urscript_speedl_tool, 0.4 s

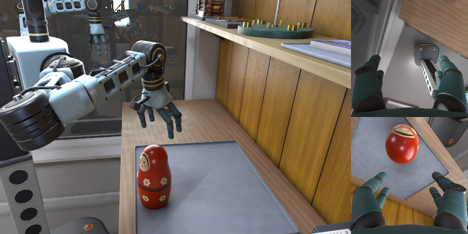R -36 347 696, 13 98 16, -78 0 62, 90, tips 19 -53 131, 19 53 132, -19 53 131, -19 -53 131. L -390 252 1352, 0 100 0, 58 0 -81, 112, tips 19 66 131, 19 -66 131, -19 -66 131, -19 66 131. Base. Camera 588, 1 41 91, 100 -2 0

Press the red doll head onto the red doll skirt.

speedl(in_tool([-0.077, 0.025, -0.027, 0.00, 0.00, 0.00]), a=5) # right
rq_move(47) # right
set_thumb([0.000, 0.000, 0.000]) # right
set_index([0.000, 0.000, 0.000]) # right
set_middle([0.000, 0.000, 0.000]) # right
set_ring([0.000, 0.000, 0.000]) # right
speedl(in_tool([0.002, 0.000, 0.001, 0.00, 0.00, 0.00]), a=5) # left
rq_move(0) # left
set_thumb([0.000, 0.000, 0.000]) # left
set_index([0.000, 0.000, 0.000]) # left
set_middle([0.000, 0.000, 0.000]) # left
set_ring([0.000, 0.000, 0.000]) # left
set_base([0.000, 0.000, 0.000])
